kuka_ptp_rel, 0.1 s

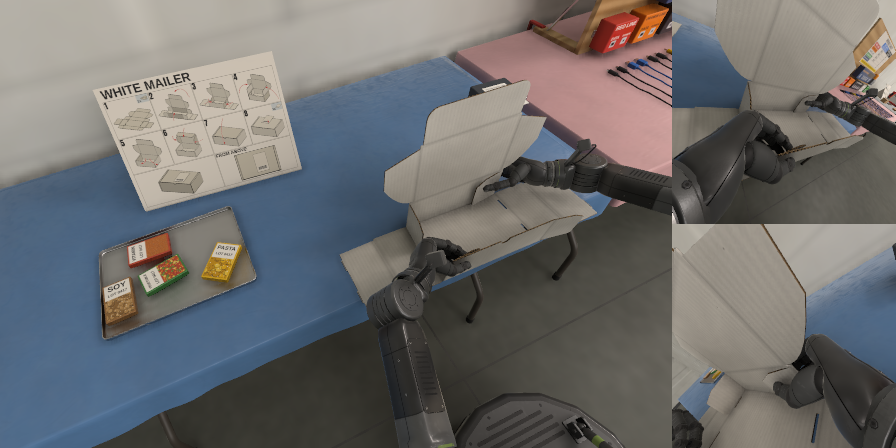R joints 41 23 -46 54 138 -37 -24, 597 -59 817, -5 97 -24, 100 7 7, 4, tips 14 32 124, 22 52 125, 4 50 125, -11 50 119, -28 88 110. L joints 9 28 -13 98 83 -54 14, 440 112 819, -17 -87 -45, -98 17 5, 7, tips 15 -32 124, 21 -54 125, 4 -53 125, -12 -52 121, -28 -52 109. Torso joints 285. Base. Camera 141 470 1454, 60 -20 -77, -39 -92 -6

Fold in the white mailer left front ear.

R: PTP_REL {A1 0.14, A2 -0.03, A3 -0.13, A4 -0.17, A5 -0.01, A6 -0.07, A7 0.30}
R: GRIP(0.0)
L: PTP_REL {A1 -0.09, A2 0.06, A3 0.04, A4 0.33, A5 -0.32, A6 0.17, A7 0.48}
L: GRIP(9.3)
L: SET_thumb({thumb_x -0.1, thumb_y 1.6, thumb_z 0.0})
L: SET_index({index_x 0.1, index_y -1.2, index_z -0.2})
L: SET_middle({middle_x 0.0, middle_y -1.4, middle_z 0.0})
L: SET_ring({ring_x -0.1, ring_y -1.2, ring_z 0.2})
L: SET_little({little_x 0.1, little_y -1.9, little_z 0.0})
